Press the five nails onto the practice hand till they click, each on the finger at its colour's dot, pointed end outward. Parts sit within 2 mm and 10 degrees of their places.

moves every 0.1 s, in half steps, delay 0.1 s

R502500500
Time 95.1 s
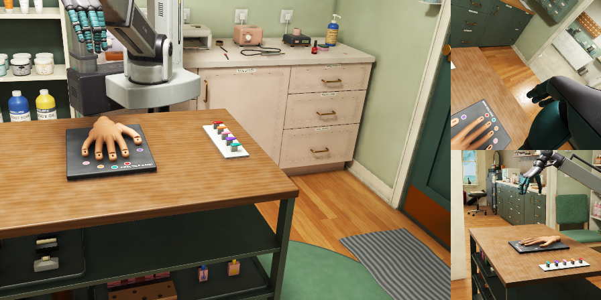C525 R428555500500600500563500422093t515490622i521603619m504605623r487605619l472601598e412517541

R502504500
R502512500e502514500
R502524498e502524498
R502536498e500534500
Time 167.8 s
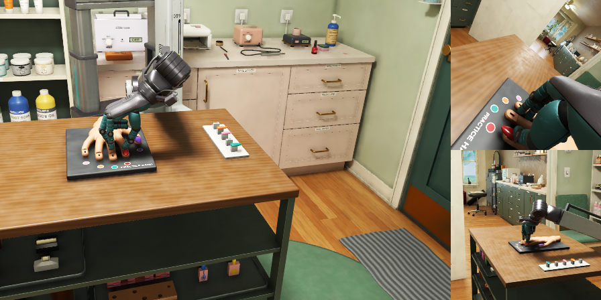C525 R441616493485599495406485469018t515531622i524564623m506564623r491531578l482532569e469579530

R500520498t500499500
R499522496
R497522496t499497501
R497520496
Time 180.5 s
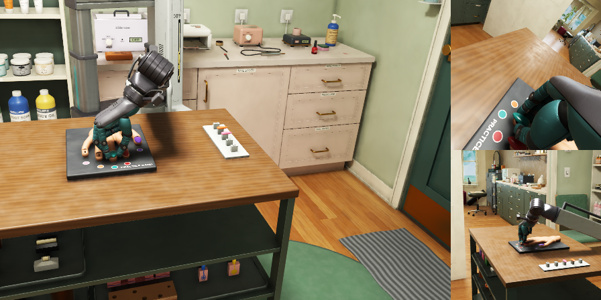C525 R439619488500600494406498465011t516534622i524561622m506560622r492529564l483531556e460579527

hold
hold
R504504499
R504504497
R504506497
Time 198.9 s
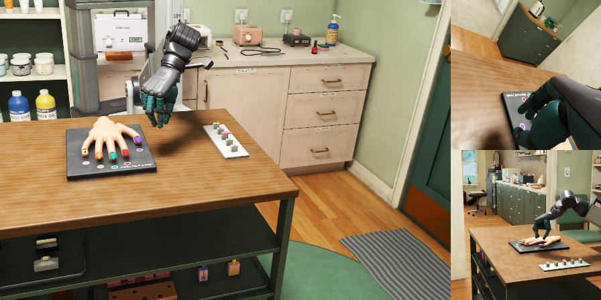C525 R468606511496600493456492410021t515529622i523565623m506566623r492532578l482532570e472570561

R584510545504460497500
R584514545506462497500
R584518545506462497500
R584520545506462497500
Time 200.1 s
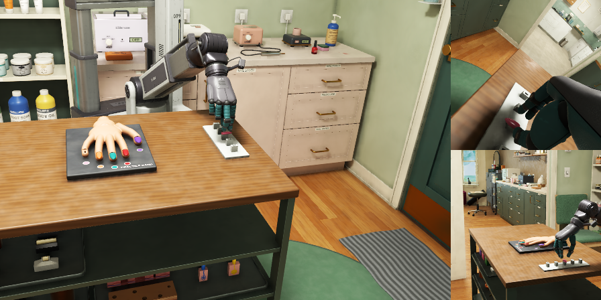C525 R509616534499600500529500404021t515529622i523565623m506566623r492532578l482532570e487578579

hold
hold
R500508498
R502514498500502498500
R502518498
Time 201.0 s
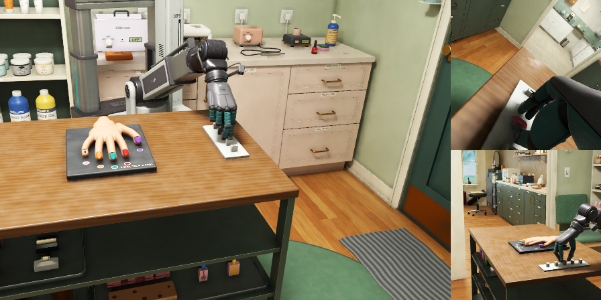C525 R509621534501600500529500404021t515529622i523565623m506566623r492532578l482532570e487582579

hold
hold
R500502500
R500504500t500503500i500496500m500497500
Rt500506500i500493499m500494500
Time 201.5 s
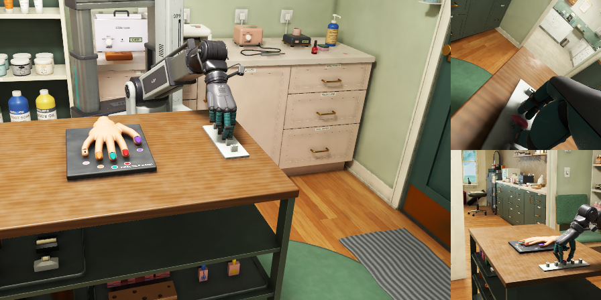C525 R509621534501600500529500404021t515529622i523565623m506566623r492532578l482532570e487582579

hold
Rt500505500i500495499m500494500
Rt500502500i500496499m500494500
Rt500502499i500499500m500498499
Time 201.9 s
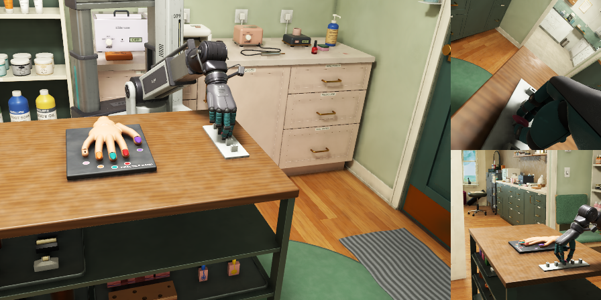C525 R509622534501600500529500404010t515534623i524558622m506559624r492532578l482532570e487582579

Rt501507497i499498500m500497498r500499497l500500499
Rt501511496i499497499m500496497r500499496l501499496
Ri499496499r500499496l502499496
R500498498i499495499m500495498r500499496l502500496
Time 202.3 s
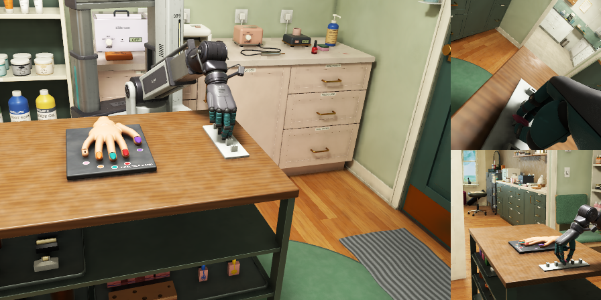C525 R509622534501600500529500404008t515536622i523559622m506559623r492531577l482532568e487582579

R500492498r500499496l502500496
R500486498r500499496l501499496
R500484498r500499496l500499496
R502480498r500499496l500499497
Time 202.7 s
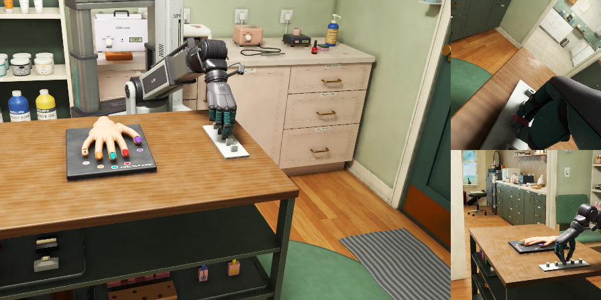C525 R509620534501600500529500404008t515536622i523558622m506559623r492530572l484531563e487581579

R502480500r500499496l500500497
R500488500r500499496
R500496498i500496499r500499496
Rr500500496l500501499
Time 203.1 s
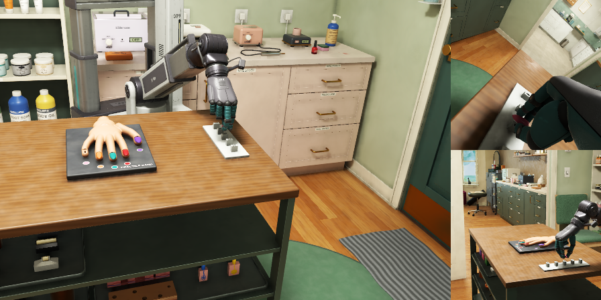C525 R509616534501600500529500404008t515536622i523558622m506559623r492528568l483530559e487578579

hold
R498500498500502500500
R488492492500510500500
R475484486500520500500r500501497l501500500
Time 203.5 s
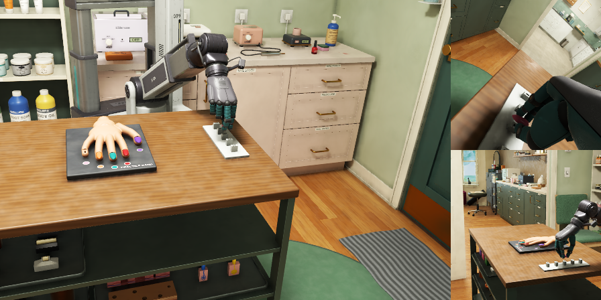C525 R509616534501600500528500404008t515536622i524558622m506559623r492528565l483531557e487578579

R457482480500530500500
R444484472500534500500
R432486466500536500500
R428488463500536500500
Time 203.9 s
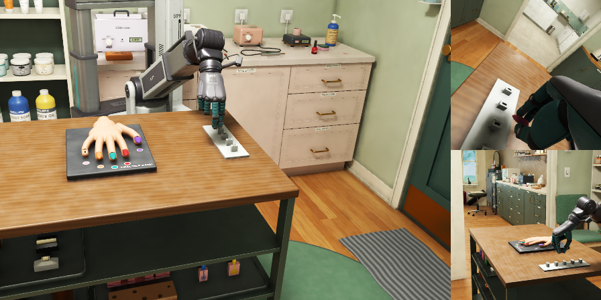C525 R500613530501600500509500400008t515536622i524558622m506559623r492529564l483531556e484575577

R424490462498538500500
R424492462498538502500
R424494462500536502500
R423494460500536502500
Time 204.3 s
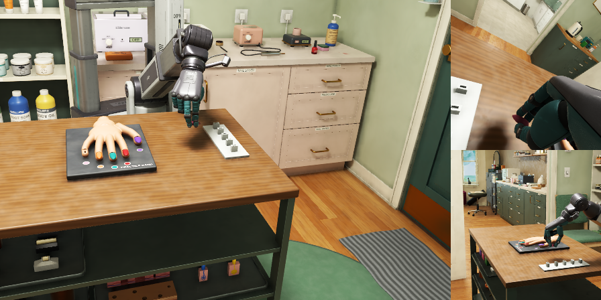C525 R484610522501600499481499402008t515536622i524558622m506559623r492529564l483531556e477572571

R424496462498536500500
R424496462498536500500
R422496462500536502500
R424498462500536502500
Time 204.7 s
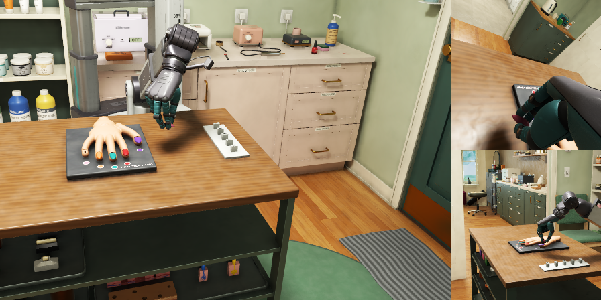C525 R467609514501600499456499410008t515536622i524558622m506559623r492529564l483531556e470571562

R424498462498538502500
R424500462498538502500
R423500460500536502500
R424500462500536502500
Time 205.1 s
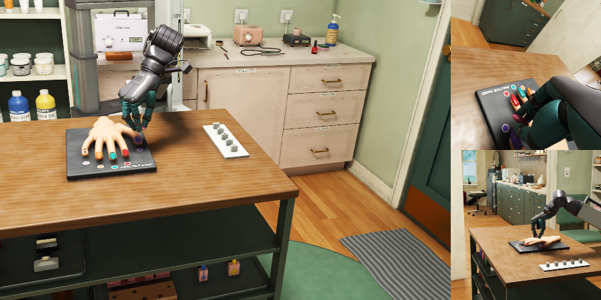C525 R450609506500600498433499426008t515536622i524558622m506559623r492529564l483531556e462570551

R424500462498536500500
R426502463498536500500
R432504466500536502500
R441506470500536502500
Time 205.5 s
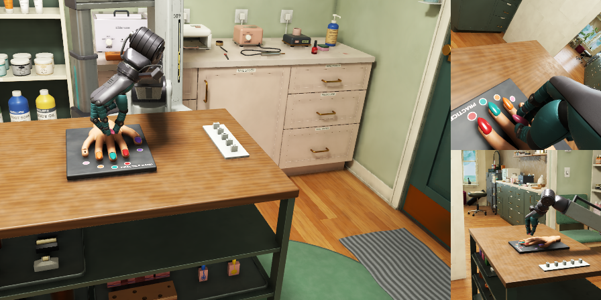C525 R434609497500600498415499447008t515536622i524558622m506559623r492529564l483531556e453570539

R454506474500532502500
R464504480500526502500
R475504486500520502500
R486504492500512500500
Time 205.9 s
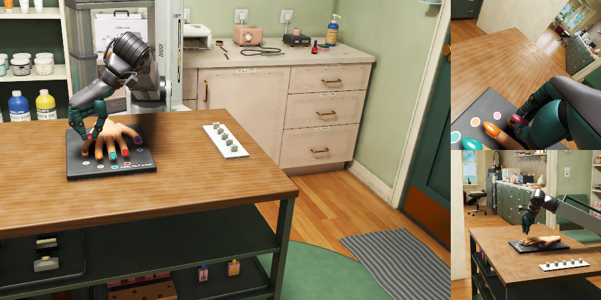C525 R423610492499600499405498468008t515536622i524558622m506559623r492529564l483531556e447570528

R493502495500506500500
hold
R502500500
hold
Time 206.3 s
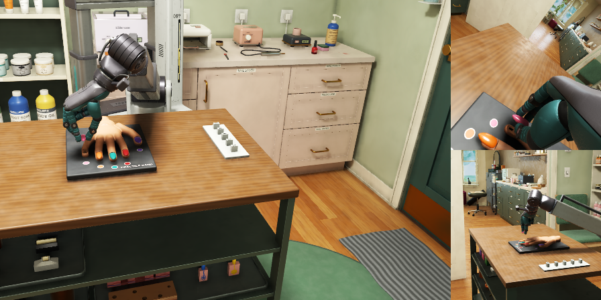C525 R421610491499600499403498474008t515536622i524558622m506559623r492529564l483531556e446570526

hold
hold
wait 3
R502510500
R502522502500502502500
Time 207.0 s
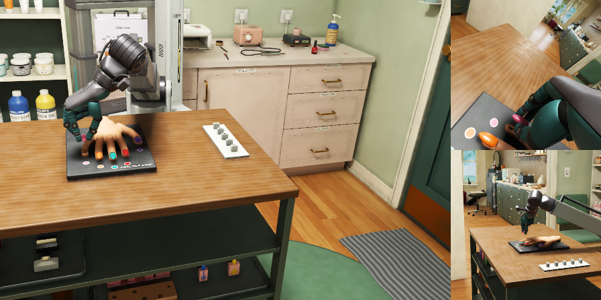C525 R421611491499600499403498474008t515536622i524558622m506559623r492529564l483531556e446571526

R502526502
R502526500
R502522500
R502516500
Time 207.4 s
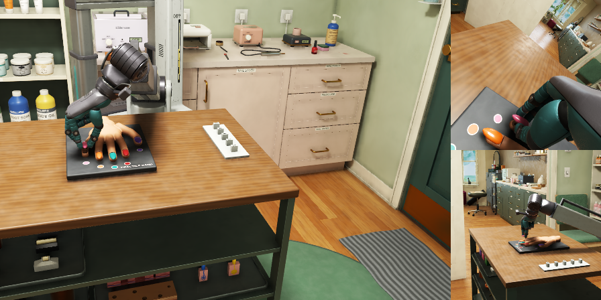C525 R421616491498600499403498475008t515536622i524558622m506559623r492529564l483531556e447575526

R502512498
R500510498
R500508500
R502508500t502509497i499495499m500494498l500500501
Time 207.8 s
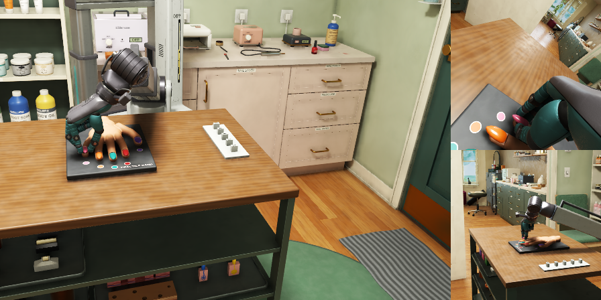C525 R421619491498600499403498475008t515536622i524558622m506559623r492529564l483531556e447578526

R502506500
hold
hold
Rt501507498i499497499m499496498r500500499
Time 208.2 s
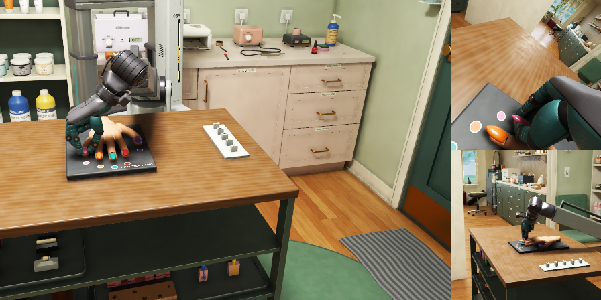C525 R421619491498600499403497475008t516535622i524558622m507559623r492529564l483531556e447579526

Rt500502500i500499500m500499500r500500499
Rt500499500i500501500m500501500r499500500l501500500
Rr499500500l500500499
Rt500500499i500501500m500501500r500500499l499500500
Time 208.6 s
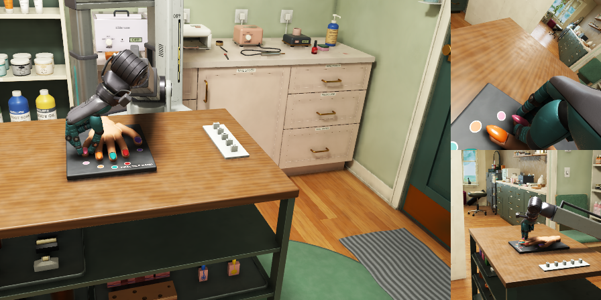C525 R421619491498600499403497475011t515534622i524559622m507560623r492529564l483531556e447579526

Rt500499499i500501500m500502500r501500500l500500501
Rt500497500i500503501m500504500l501500501
Ri500504501m500504500l501500500
hold
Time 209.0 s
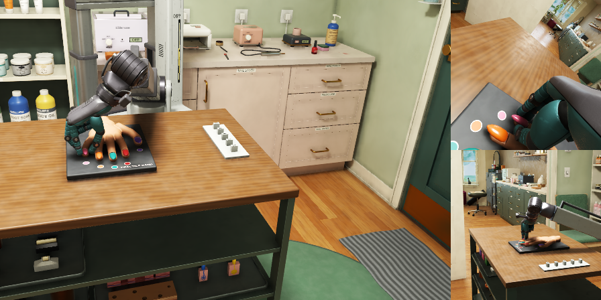C525 R421620491498600499403497475015t515532622i524561623m507563623r493529564l483531557e447579526

Rt500499500m500501500r499500500l500500501
R502498500
R502488500499498504500
R500478500498496509500i500499500
R496476499498494511500i499500500m500499500r500500504l500501504
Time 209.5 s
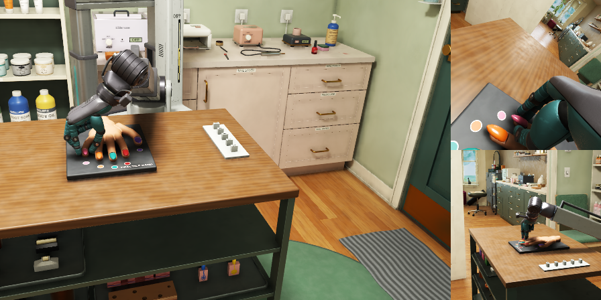C525 R421619491497600498403496474018t515531622i524563623m507564623r492529564l482531557e447578526

R489478498496494513500i500501500r500499506l500500508
R486488499496494513500i500501500r499501509
R486500499498494511500l500501507
R491508498499496506500t500501500r499502505
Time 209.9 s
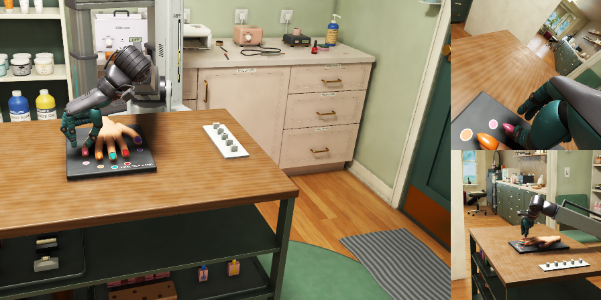C525 R418614491488599496405487470018t515531622i524564623m507564623r492529571l482531563e448577528

R498512498r500501503l500502504
R502514500r500501503
R502514500
R500518498t499499501l500500501
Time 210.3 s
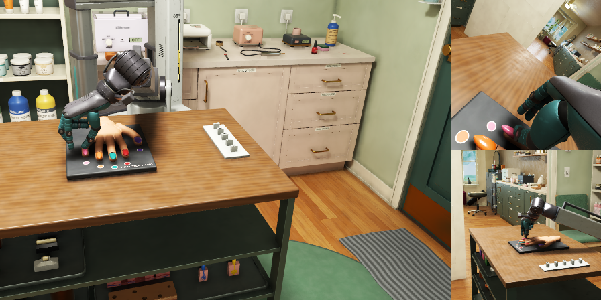C525 R417616491486599495406485469016t516533621i524564623m507563623r491531577l482533568e448580529

R500520498t499498501l500500502
R500520498t499497502
Rt498496502
Rt498494502
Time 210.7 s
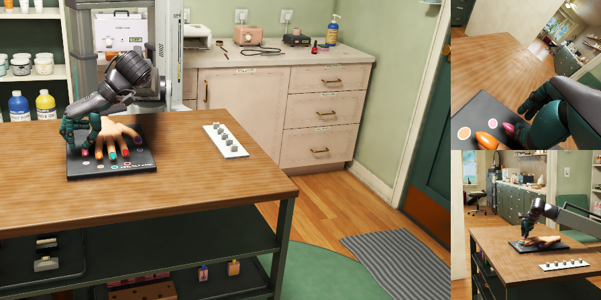C525 R418617492486599495406485469014t516535620i524564623m507563623r491531578l482533570e448580529

hold
R495514497t497490503i500502500m500502500
R497496496502500500500t497485503i500505500m500506500
R500474500503500495500t497480503i500508500m500509500
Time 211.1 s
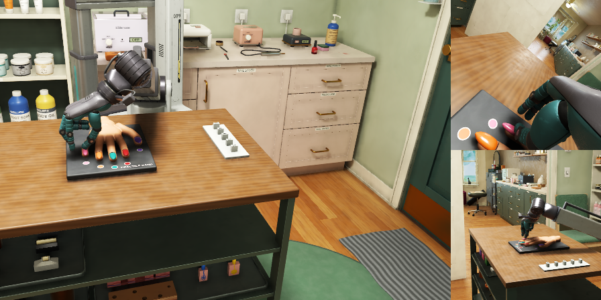C525 R417616491486599495406485469016t516534621i524565623m507565623r491531578l482533570e448580529

R507442507503500493500t498479501i500510500m500510500
R513420516504500491500t501490499i500511500m500511500
R519418523504500489500t502495499i500511500m500511500
R523424526504500489500t501497499i500509500m500509500
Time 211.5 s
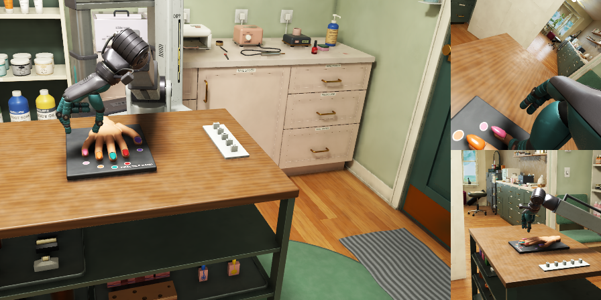C525 R419604494492600497405492468050t514513622i524577623m507578623r491531578l482533570e447569530

R525440526504500491500i500506500
R523456522502500491500
R517474517501500494500
R512484512501500496500
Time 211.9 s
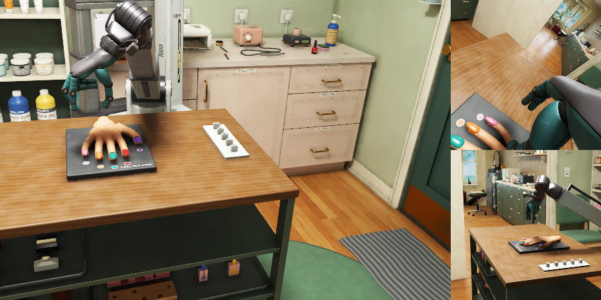C525 R424592499499600499405499468060t515510622i524585623m507585623r491531578l482533570e449555533

R507494505
R502498502
hold
hold
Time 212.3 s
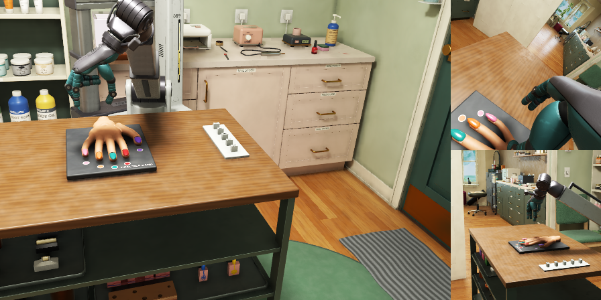C525 R426590500501600499405500468060t515510622i524585623m507585623r491531578l482533570e449553535

hold
hold
hold
hold
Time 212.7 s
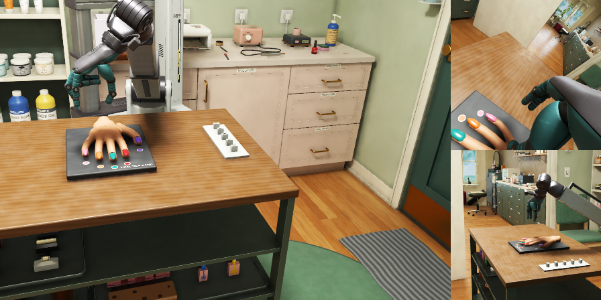C525 R425590500501600500405500468060t515510622i524585623m507585623r491531578l482533570e449553535

hold
hold
hold
hold
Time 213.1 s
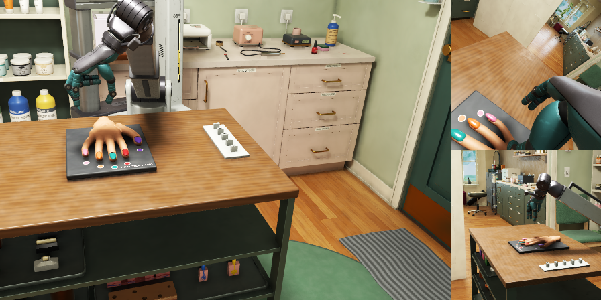C525 R425590500501600500405500468060t515510622i524585623m507585623r491531578l482533570e449553535

done
